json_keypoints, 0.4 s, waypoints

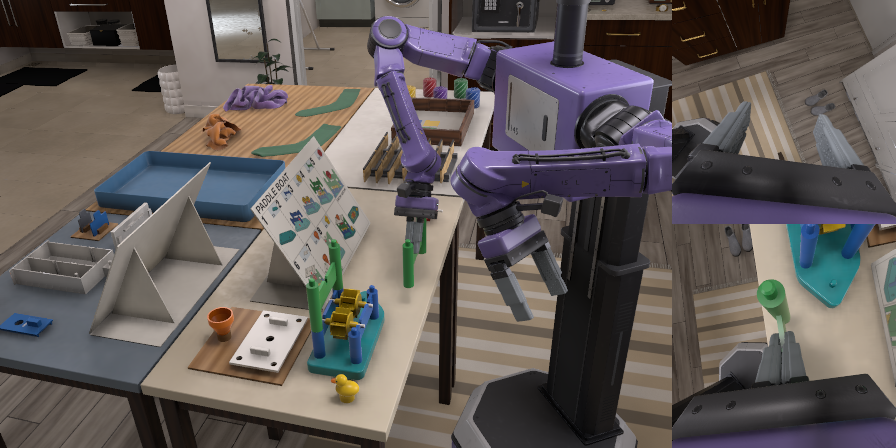R 400 -30 120, 29 41 -86, 82 -57 0, 5. L 408 497 334, -23 52 -82, 91 42 1, 80. Base. Camera 906 1209 963, -22 -84 -50, -95 29 -7
{"right": {"points": [365.4, -79.7, 223.6, 389.4, -23.0, 119.9, 410.2, -37.4, 119.9]}, "left": {"points": [436.1, 434.9, 432.5, 453.8, 518.3, 334.3, 362.5, 476.6, 333.7]}, "base": [0.0, 0.0, 0.000]}

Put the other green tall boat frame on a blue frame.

{"right": {"points": [438.4, -13.0, 296.7, 463.6, 42.0, 192.7, 480.4, 30.6, 192.7]}, "left": {"points": [435.8, 435.8, 432.3, 453.6, 519.1, 334.0, 362.3, 477.4, 333.4]}, "base": [-0.1, 0.0, 0.000]}
